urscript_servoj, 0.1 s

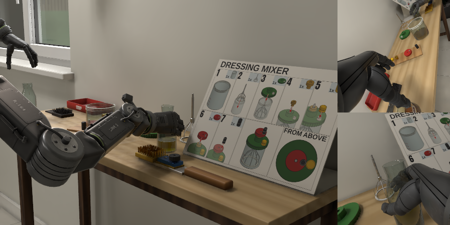R joints 21 50 -28 103 4 -31 112, 628 -272 74, 66 58 -47, 73 -65 23, 34, tips 12 9 103, 17 56 104, 3 55 106, -11 61 102, -26 62 92. L joints -4 101 12 114 119 -54 -23, 446 320 212, 6 -7 -100, -71 70 -9, 77, tips 13 5 104, 18 -84 106, 3 -84 105, -11 -84 102, -23 -81 89. Torso joints 684. Base. Camera -256 -1255 394, 65 73 -21, 74 -67 1
servoj([0.3712, 0.8677, -0.4966, 1.7949, 0.0689, -0.5404, 1.9614]) # right
rq_move(148) # right
set_thumb([0.012, 0.009, 0.103]) # right
set_index([0.017, 0.056, 0.104]) # right
set_middle([0.003, 0.055, 0.106]) # right
set_ring([-0.011, 0.061, 0.102]) # right
set_little([-0.026, 0.062, 0.092]) # right
servoj([-0.0612, 1.7579, 0.2173, 1.9936, 2.0822, -0.9430, -0.4083]) # left
rq_move(12) # left
set_thumb([0.013, 0.005, 0.104]) # left
set_index([0.018, -0.084, 0.106]) # left
set_middle([0.003, -0.084, 0.105]) # left
set_ring([-0.011, -0.084, 0.102]) # left
set_little([-0.023, -0.081, 0.089]) # left
set_torso([0.684])
set_base([0.000, 0.000, 0.0000])

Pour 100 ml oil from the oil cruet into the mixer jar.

servoj([0.3720, 0.8648, -0.4990, 1.7901, 0.0694, -0.5392, 1.9606]) # right
rq_move(124) # right
set_thumb([0.011, 0.005, 0.103]) # right
set_index([0.016, 0.063, 0.105]) # right
set_middle([0.003, 0.062, 0.106]) # right
set_ring([-0.011, 0.067, 0.102]) # right
set_little([-0.026, 0.068, 0.091]) # right
servoj([-0.0633, 1.7596, 0.2186, 1.9930, 2.0838, -0.9416, -0.4090]) # left
rq_move(11) # left
set_middle([0.003, -0.084, 0.106]) # left
set_ring([-0.011, -0.085, 0.102]) # left
set_little([-0.023, -0.084, 0.088]) # left
set_base([0.000, 0.000, -0.0006])
